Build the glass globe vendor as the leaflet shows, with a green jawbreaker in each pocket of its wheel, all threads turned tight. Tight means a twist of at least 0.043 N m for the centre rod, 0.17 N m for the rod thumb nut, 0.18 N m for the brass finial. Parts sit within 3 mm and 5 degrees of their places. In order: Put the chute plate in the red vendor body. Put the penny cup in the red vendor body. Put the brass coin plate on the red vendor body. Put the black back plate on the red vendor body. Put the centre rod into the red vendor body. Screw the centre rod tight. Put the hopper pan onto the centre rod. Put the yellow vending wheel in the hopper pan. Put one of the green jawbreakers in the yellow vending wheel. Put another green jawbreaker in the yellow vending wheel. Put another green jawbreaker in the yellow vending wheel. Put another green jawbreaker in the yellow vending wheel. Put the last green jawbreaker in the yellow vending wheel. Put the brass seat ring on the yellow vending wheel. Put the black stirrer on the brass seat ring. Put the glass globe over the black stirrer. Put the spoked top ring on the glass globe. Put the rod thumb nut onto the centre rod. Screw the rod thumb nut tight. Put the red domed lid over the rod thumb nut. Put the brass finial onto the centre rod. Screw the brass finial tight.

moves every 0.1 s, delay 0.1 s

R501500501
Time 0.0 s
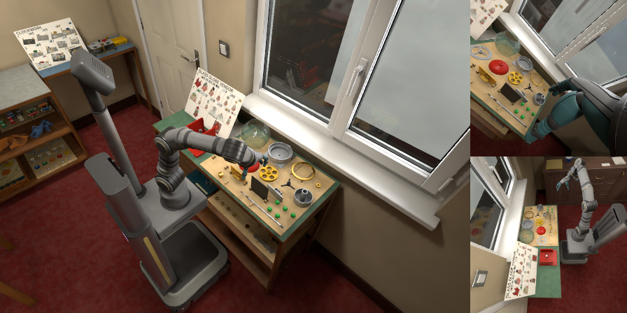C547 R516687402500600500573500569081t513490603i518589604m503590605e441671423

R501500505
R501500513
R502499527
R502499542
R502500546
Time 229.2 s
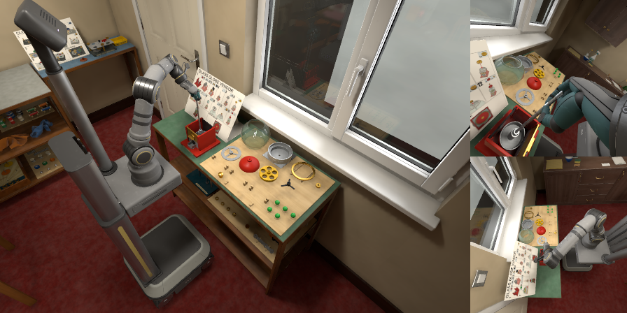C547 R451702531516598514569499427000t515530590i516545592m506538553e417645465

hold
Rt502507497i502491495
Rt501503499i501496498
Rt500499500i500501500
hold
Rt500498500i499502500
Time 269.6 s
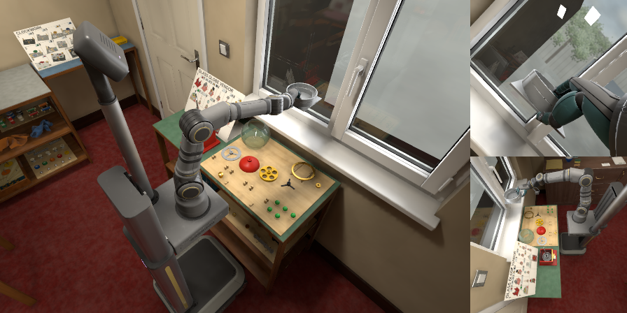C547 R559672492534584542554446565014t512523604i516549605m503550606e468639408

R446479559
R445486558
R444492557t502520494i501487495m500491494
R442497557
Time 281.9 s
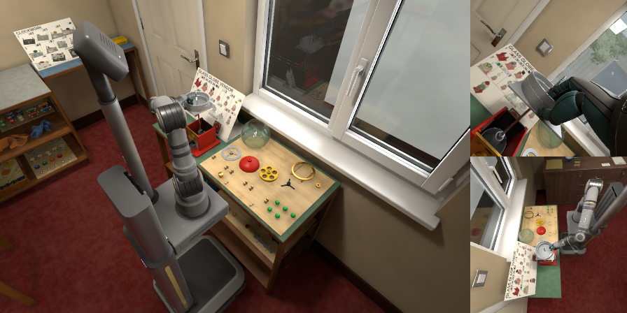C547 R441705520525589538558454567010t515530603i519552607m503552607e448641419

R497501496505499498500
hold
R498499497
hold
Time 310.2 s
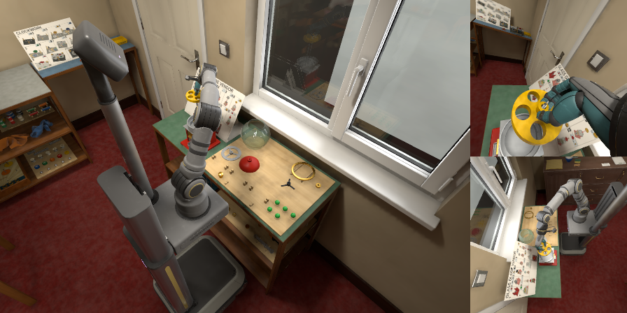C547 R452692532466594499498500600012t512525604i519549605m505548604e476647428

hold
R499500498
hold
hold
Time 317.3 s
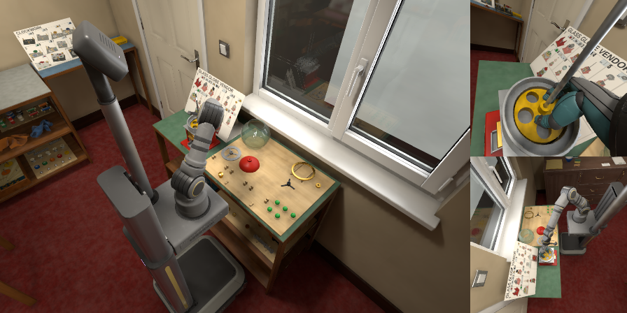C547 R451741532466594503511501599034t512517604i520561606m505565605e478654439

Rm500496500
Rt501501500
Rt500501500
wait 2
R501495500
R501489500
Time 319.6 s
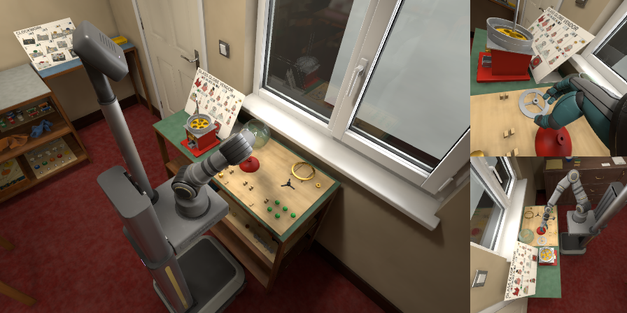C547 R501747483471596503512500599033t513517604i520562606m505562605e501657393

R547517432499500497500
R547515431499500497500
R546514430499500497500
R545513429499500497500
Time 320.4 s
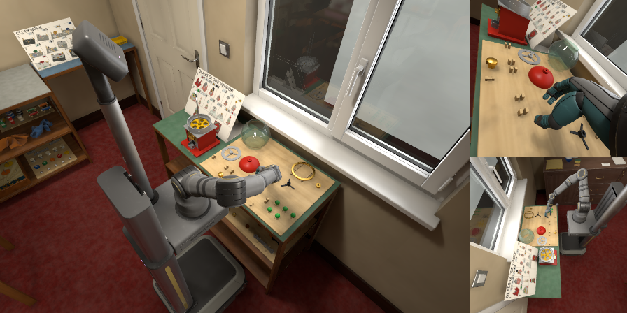C547 R530756438478598502512500599033t513517604i520562606m505562605e495669362

R535516432
R530518440499500499500
R521517456
R513514473
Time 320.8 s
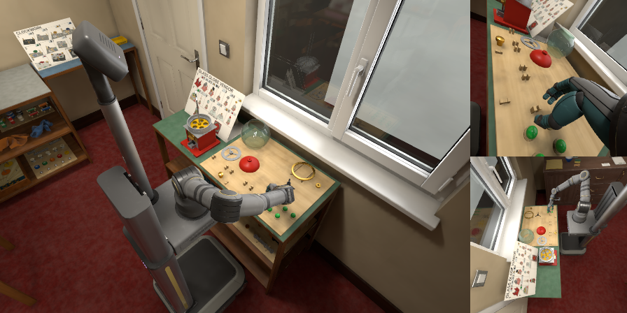C547 R540762417479598502512500599033t513517604i520562606m505562605e493675355

R506509487
R503505495
hold
hold
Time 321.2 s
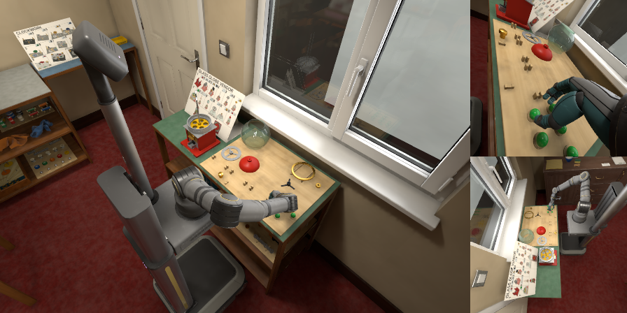C547 R541763415480598502512501599033t513517604i520562606m505562605e493677354

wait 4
R500500501
R499500502
hold
hold
hold
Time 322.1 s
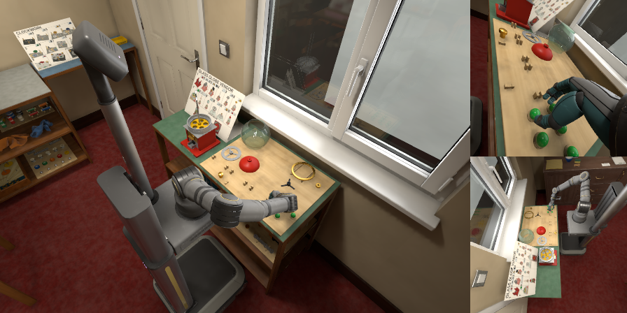C547 R541763415480598502512501599033t513517604i520562606m505562605e493677354

hold
R501503501
R501508502
R501515502501500499500
R501521502
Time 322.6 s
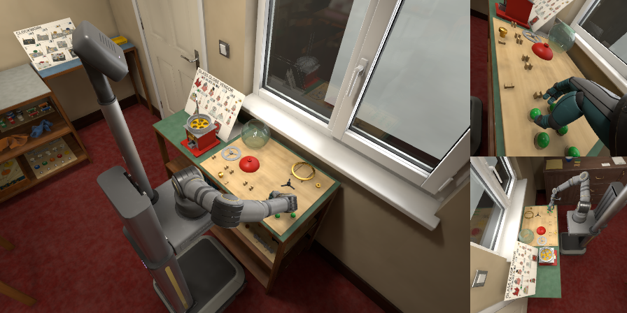C547 R541766415480598502512500599033t513517604i520562606m505562605e494678354

R500522502
R499520501
R499514501
hold
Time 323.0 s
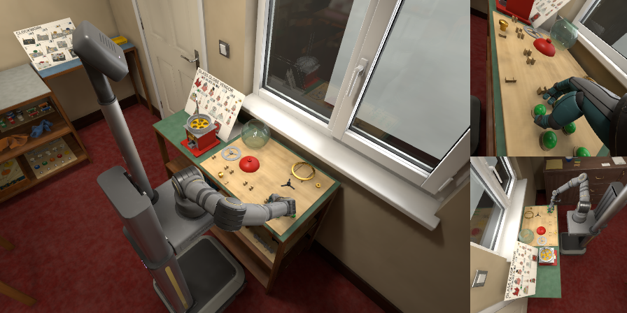C547 R541772416480598503512500599033t513517604i520562606m505562605e496682354

hold
R500501501
hold
Rt500505500i500493500m500495500
hold
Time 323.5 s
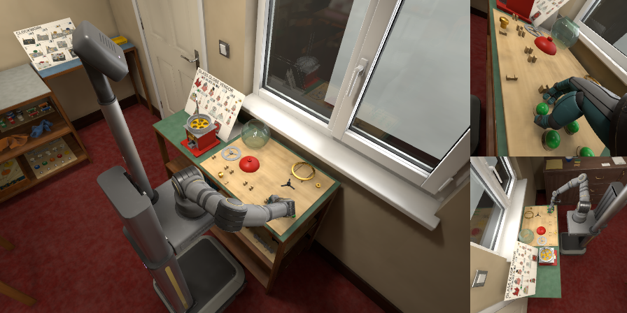C547 R541773416481598503512500599031t513517604i520561606m505561605e496683354

Rt500505500i500493499m500495500
Rt500504500i500493499m500495500
Rt500504500i500494500m500495500
Rt500499500m500495500
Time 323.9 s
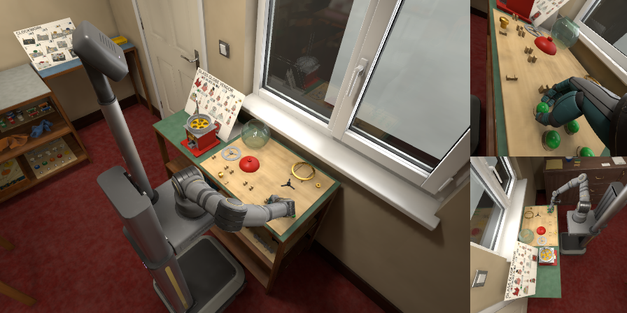C547 R541773416481598503512500599019t513522605i521553606m505554605e496682354

Ri499501500m500495500
Rt500504499i499497499m500499499
Rt501510498i499496499m500499499
hold
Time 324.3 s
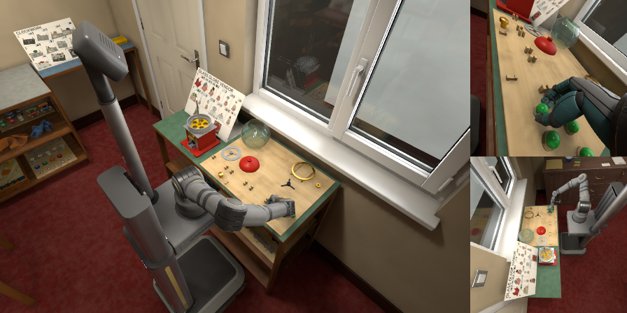C547 R541773416481598503512500599018t513521604i520552606m505553605e496682354

R500499500t501507499
R500496500t500506499m500498499
R500491500
R500485501
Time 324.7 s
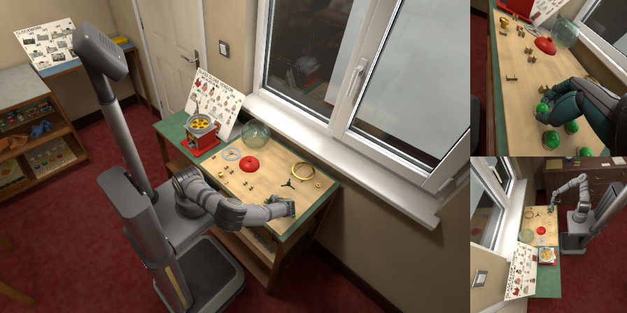C547 R541772416481598503512500599017t512522605i520552606m505553605e496682354

R501482501
R501483501t501507498i499495498m500497499
R501487501
hold
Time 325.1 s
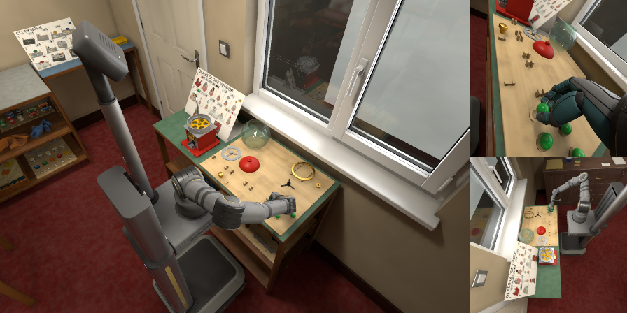C547 R541766416481598502512500599017t512522604i520551605m505553605e494679354

R500497500
hold
Rt501508499
hold
hold
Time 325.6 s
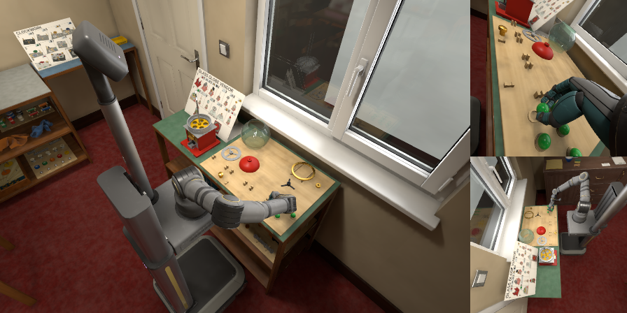C547 R541766416481598503512500599017t512522604i520551605m505553605e494678354

R497497508
R492494518500499500500t502509498
R484489536
R476484552e506484516
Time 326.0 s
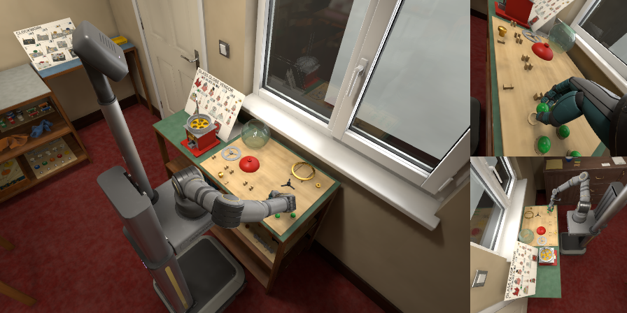C547 R540765419480598502511500599017t513523605i520552605m505553605e494676356

R469481565500498500500
R465480571500497499500
R462480574500496499500
R460481575501496498500
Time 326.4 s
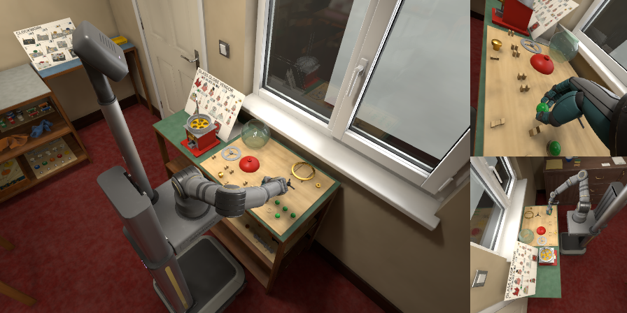C547 R531759439481598501509500600017t513523605i520552605m505553605e498669364

R458481574501495498500
R456482573501493497500
R454481572501491497500
R452481571501489496500
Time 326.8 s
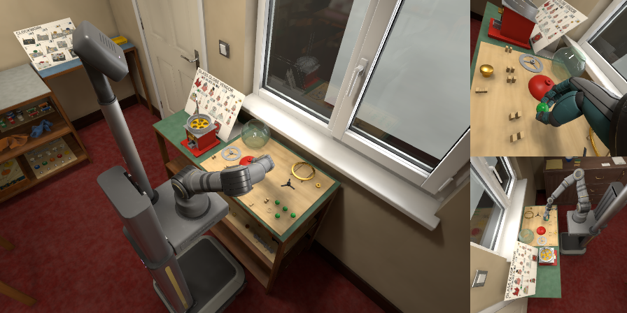C547 R518753462484599501503500600017t513523605i520552605m505553605e502662380

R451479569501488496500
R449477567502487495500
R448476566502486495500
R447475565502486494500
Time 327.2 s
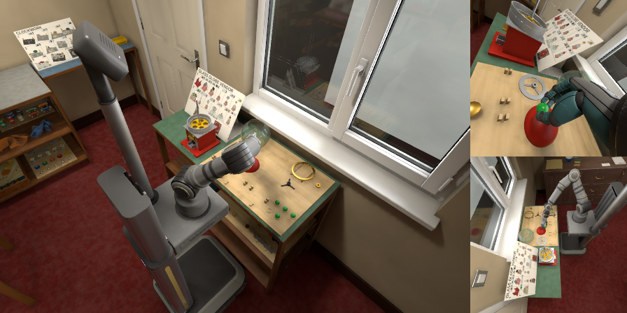C547 R502747484488599499490500599017t513523605i520552605m505553605e501656397

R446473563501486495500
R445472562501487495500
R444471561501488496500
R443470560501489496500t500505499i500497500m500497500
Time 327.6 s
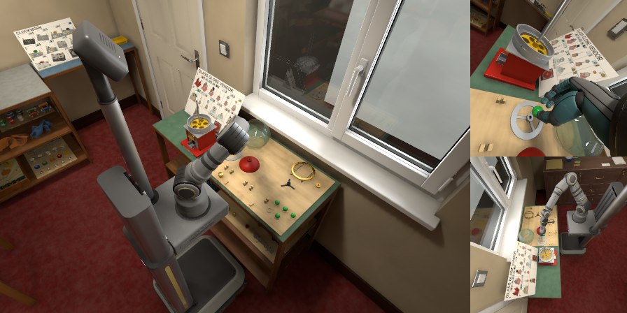C547 R486739505494600498475500597007t514529603i519548604m505551604e495653415

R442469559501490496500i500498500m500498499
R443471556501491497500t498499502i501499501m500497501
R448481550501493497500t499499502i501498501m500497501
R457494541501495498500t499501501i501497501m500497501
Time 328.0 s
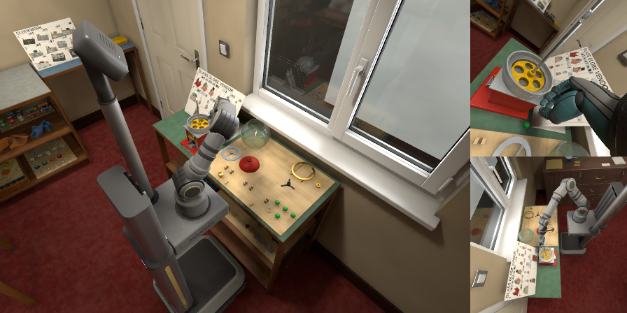C547 R468730523498600498464501593003t513531604i520546605m505548605e487654430

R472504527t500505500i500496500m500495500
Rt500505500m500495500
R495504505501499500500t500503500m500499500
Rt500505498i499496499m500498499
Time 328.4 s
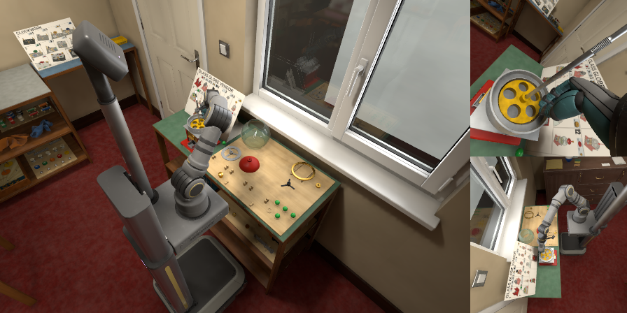C547 R459730532500600498461502592000t513534605i520543605m505543605e484656437

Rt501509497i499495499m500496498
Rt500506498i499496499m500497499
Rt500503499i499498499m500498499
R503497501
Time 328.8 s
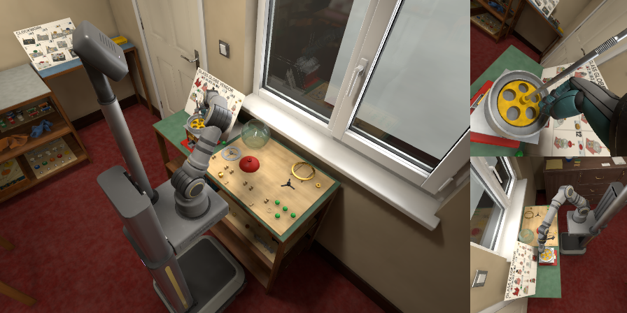C547 R459730532500600499461501592000t513536604i520541605m506542605e484656437

R506494503
R516495509t501500499i501506501m500503500
R527499515t501490500i502513502m501512501
R535510520t501484500i502519501m500516500
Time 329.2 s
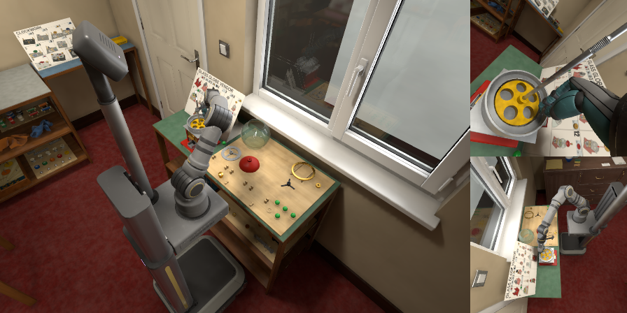C547 R461729534500600499461501592000t512534604i520542605m506544605e486658438

R539522521t500484500i501518500m500516500
R538534516i499513498m499510500
R535544507501500500500
R531552494t500498500
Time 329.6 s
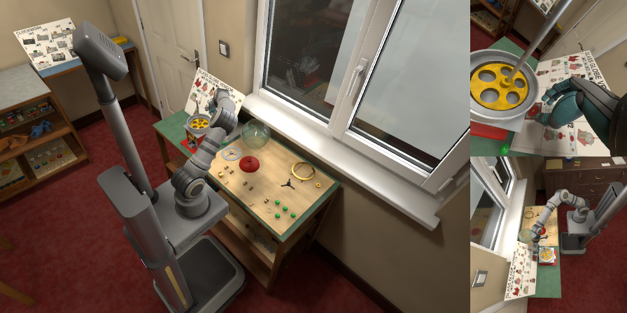C547 R473736540499600499461501592030t513518604i520561606m505561605e491667443

R527557482i500501500
R522559474
R517557470
R511546475
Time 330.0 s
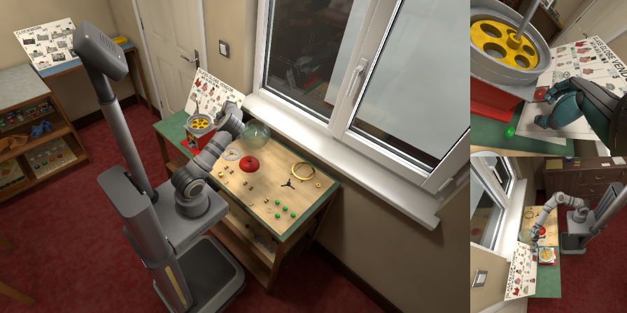C547 R481754535500600500461500592033t513516604i520562606m505562605e498674442

R506533482
R503519490
hold
hold
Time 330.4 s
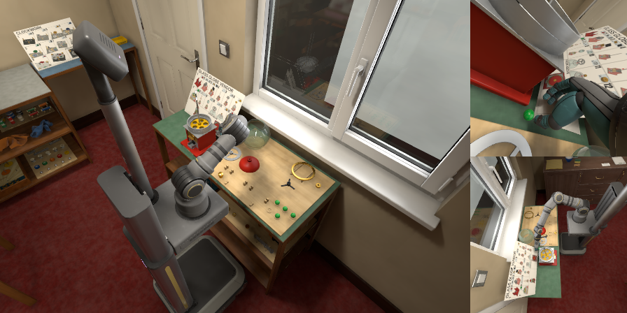C547 R483765530500600500461500592033t513516604i520562606m505562605e501676441

hold
R500500499
hold
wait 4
R501499499
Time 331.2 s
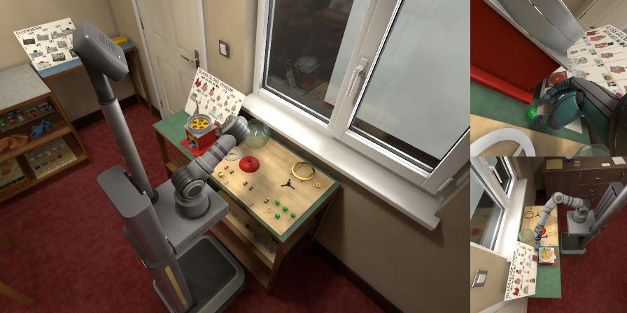C547 R483765529500600500461500592033t513516604i520562606m505562605e501676441

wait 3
R501503499
R501508499
R501515499501499499500
R501521500
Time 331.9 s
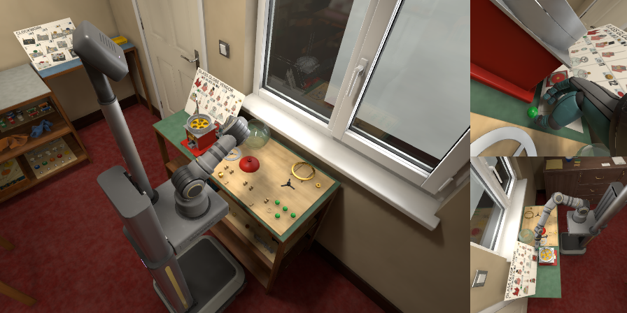C547 R484768529500600500460500592033t513516604i520562606m505562605e501678441

R501522500
R501521499
R501515499500500500500
hold
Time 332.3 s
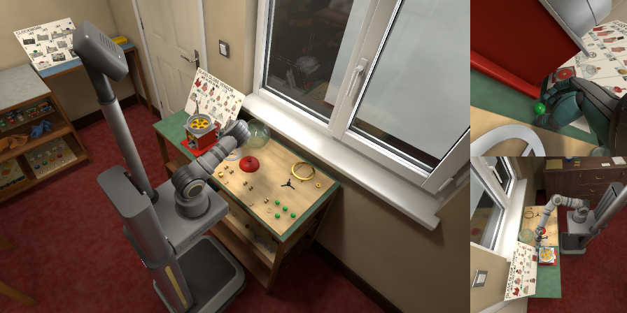C547 R484775529500600500460500592033t513516604i520562606m505562605e502682443

hold
hold
Rt500503500i500497500m500497500
Rt500505500i500494500m500495500
Ri500494500
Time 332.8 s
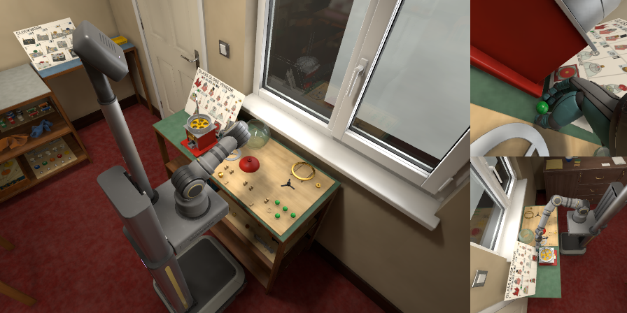C547 R484775529500600500460500592028t513519604i520560606m505559605e502682443

R500500500t500504500i500494500m500495500
Rt500504500i500494500m500495500
Ri500494500m500495500
Rt500499500i500499499m500495500
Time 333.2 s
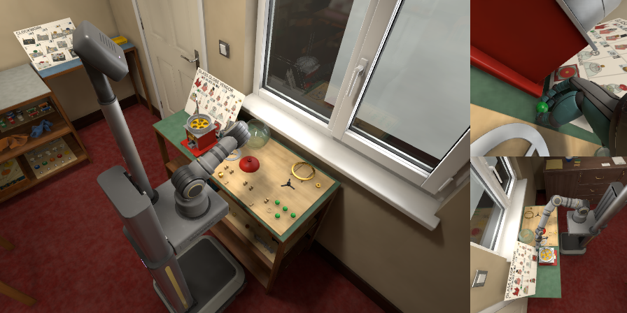C547 R484775529500600500460500592019t513522605i520554606m505553605e502682443

Ri500500499m500495500
Rt500503499i500496499m500500499
Rt501509498i499494499m500499499
R501499499t500507499i499496500m500500499
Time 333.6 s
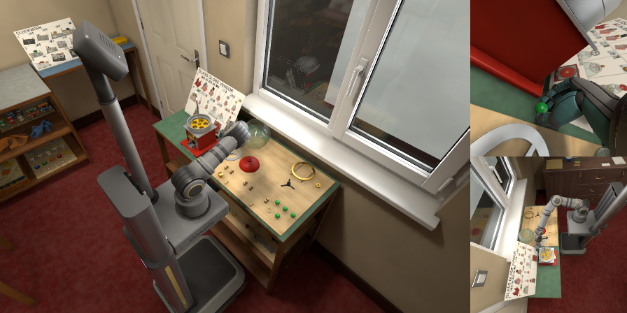C547 R484775529500600500460500592018t513521604i520552605m505552605e502682443

R501497499t501507499i499496499
R501493499m500498499
R500487500i499495499
R500482500
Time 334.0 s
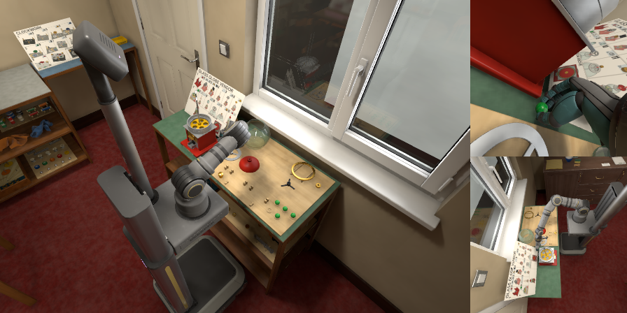C547 R484774529500600500460500592017t513522604i520552606m505552605e502681443

R500482500
R501484499
Rt501507498
Ri499495498
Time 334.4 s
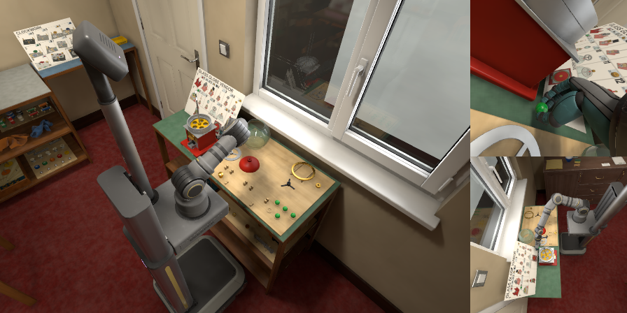C547 R484769529500600500460500592017t513522604i520552606m505552605e501678441

hold
R500499500t501507499i499494498
R500499500
hold
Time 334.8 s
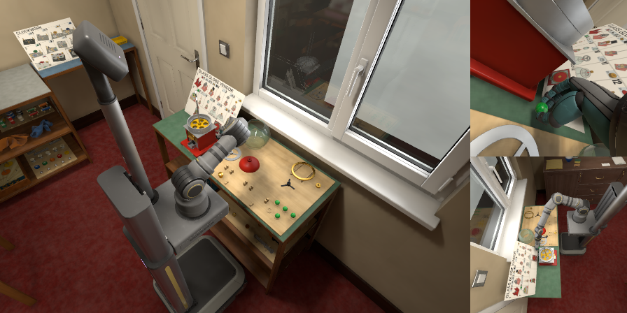C547 R484768529500600500460500592017t513522604i520552606m505551605e501678441

Rt501508498
hold
hold
R501491504
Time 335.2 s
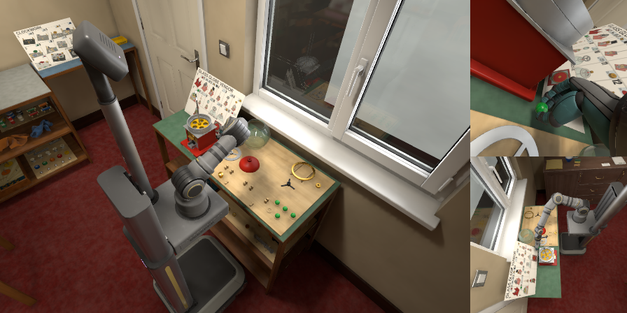C547 R484768529500600500460500592016t512523604i520552606m505551605e501678441

R501480509
R500462517
R498447522
R494437521
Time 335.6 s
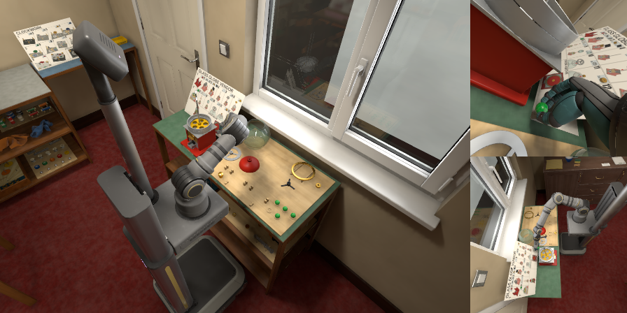C547 R484759534500600500460500592016t512523604i520552606m505551605e499675442

R488433516
R481435509
R475440502
R465448495
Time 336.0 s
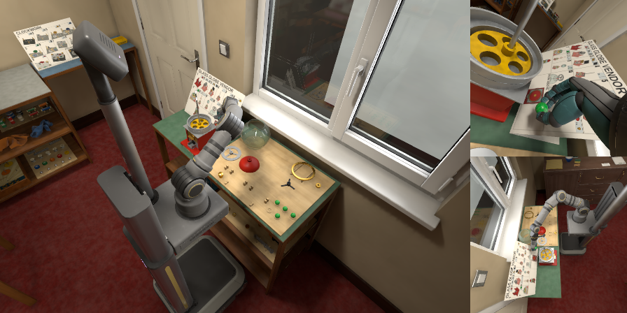C547 R479739538500600500460500592016t512523604i520552606m505551605e493667441

R456458490
R452473487
R453489486
R465509489
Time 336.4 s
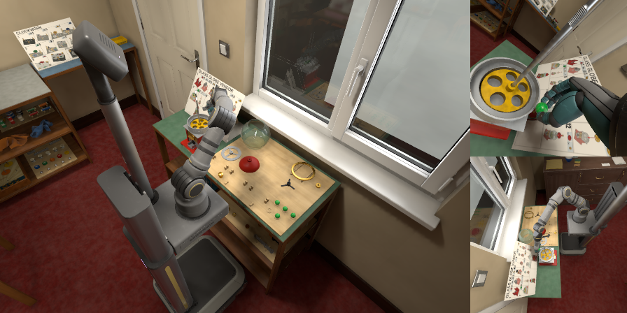C547 R464728535501600500460500592016t512523604i520552606m505551605e486658437

R479523493
R491525496499500501500
R497520498
R499511499500500501500
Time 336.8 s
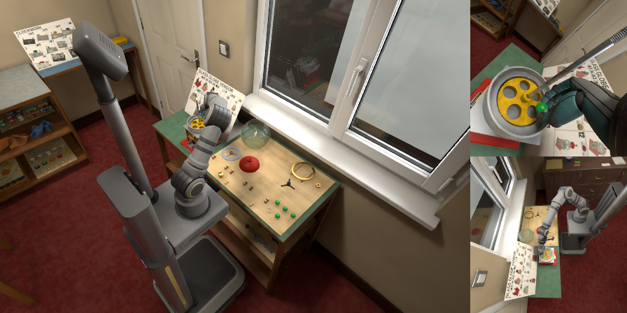C547 R459735533500600500460500592016t512523604i520552606m505551605e484658439

hold
hold
hold
R501500499
hold
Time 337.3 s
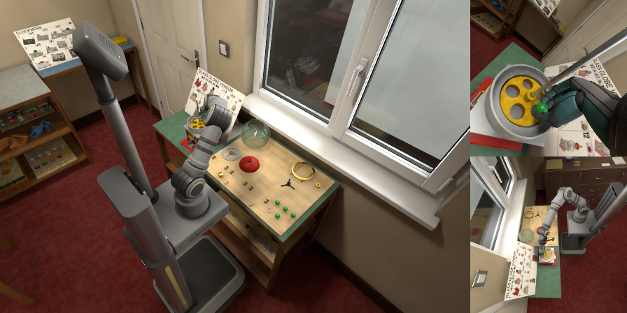C547 R459737533500600500460500592016t512523604i520552606m505551605e485658439

hold
R501501499
R501502499
R501505498
R500507498
R500507498
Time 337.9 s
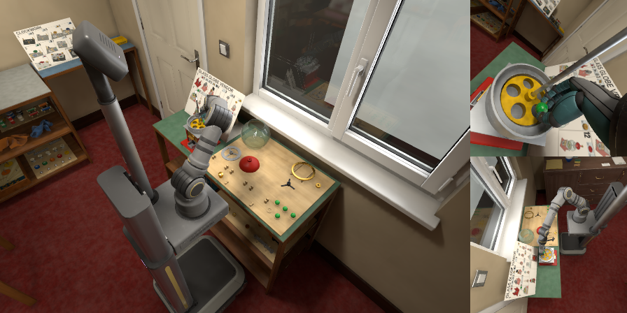C547 R459738533500600500460500592016t512523604i520552606m505551605e485659440

R500505499
hold
R501501500
hold
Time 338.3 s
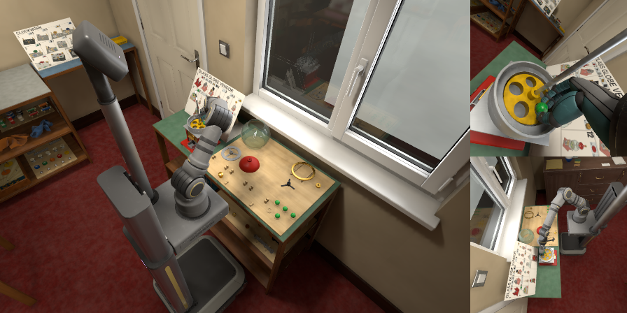C547 R459739533500600500460500592016t512523604i520552606m505551605e485659440

hold
hold
Rt501506499i499495498m500499500
Rt500502500i500498500
Rt500499500i500501500m500501500
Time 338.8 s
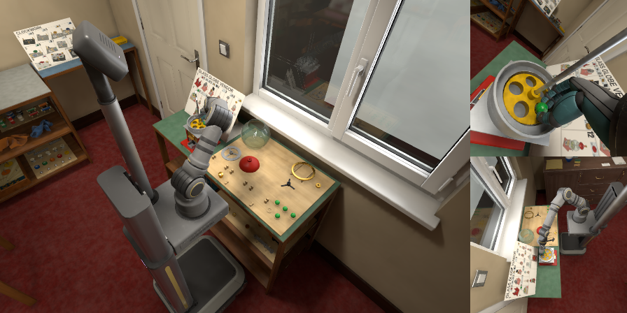C547 R459740533500600500460500592017t512522605i520552606m505552605e485659440

Rt500499500i500501500
Rt500498500i500502500m500502500
Rt500498500i500503500m500503500
Rt500497500i500504500m500504500
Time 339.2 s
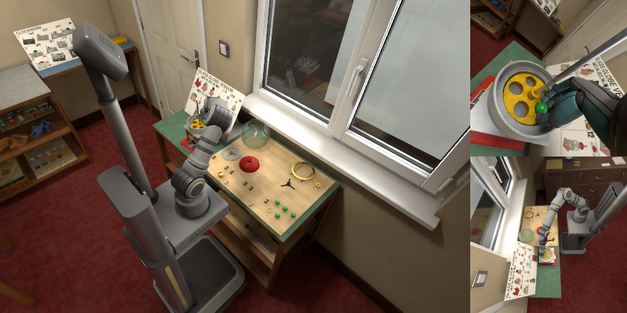C547 R459740533500600500460500592021t512520605i520555606m505554605e485659440

Rt500499500i500505500m500505500
hold
Rt501501500
hold
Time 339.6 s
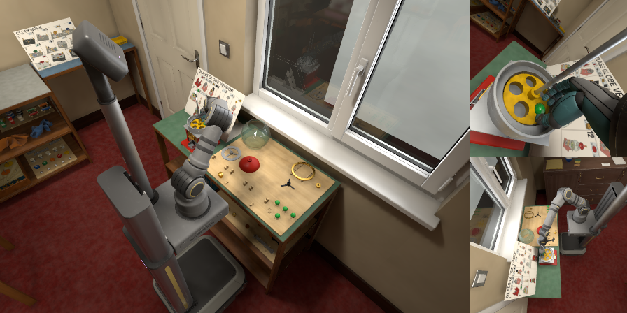C547 R459740533500600500460500592027t513520605i520560606m505559605e485659440

hold
R501494499
R501488499e502497495
R504479496e502493490
R509473492500501500500t500498500i500501499m500502500e504490484
R521476480500501501500t500497500i500502499m500503500
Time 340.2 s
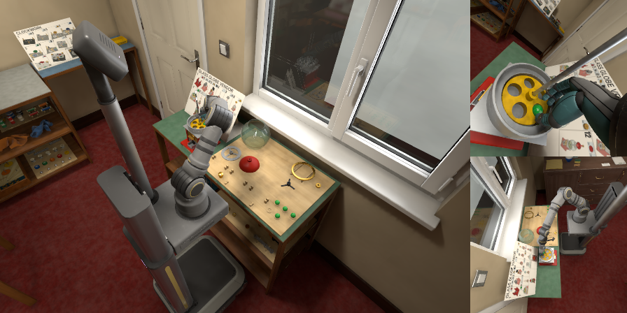C547 R459736532500600500460500592027t513520605i520560606m505559605e485657438

R534484467499502502500m500503500
R546496454499502502500i500502500
R553505447499503503500
R557512442499503504500
